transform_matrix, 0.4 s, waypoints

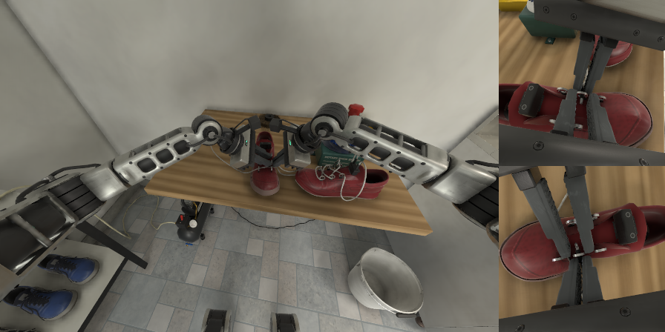R 504 -66 72, 32 39 -86, 94 0 35, 4. L 501 -34 83, 24 -73 -64, -94 1 -35, 15. Base. Camera 121 4 431, 71 3 -71, 5 -100 0
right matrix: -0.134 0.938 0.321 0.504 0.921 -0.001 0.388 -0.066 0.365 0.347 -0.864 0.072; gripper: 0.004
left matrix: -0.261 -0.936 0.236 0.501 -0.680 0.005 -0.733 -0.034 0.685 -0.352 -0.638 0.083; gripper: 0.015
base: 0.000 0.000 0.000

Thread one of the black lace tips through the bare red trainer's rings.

right matrix: -0.134 0.938 0.321 0.505 0.922 -0.001 0.388 -0.066 0.365 0.347 -0.864 0.072; gripper: 0.000
left matrix: -0.264 -0.936 0.232 0.500 -0.679 0.009 -0.734 -0.034 0.685 -0.351 -0.638 0.083; gripper: 0.000
